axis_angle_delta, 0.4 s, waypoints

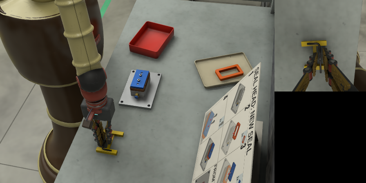R 407 -344 874, 0 0 -100, -98 -17 0, 15. Camera 929 -1018 1945, -34 61 -72, 91 42 -8

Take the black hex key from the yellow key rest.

position: 0.0 0.0 -0.1; rotation: 0.14 -0.03 -0.99 0.1; gripper: 0.0
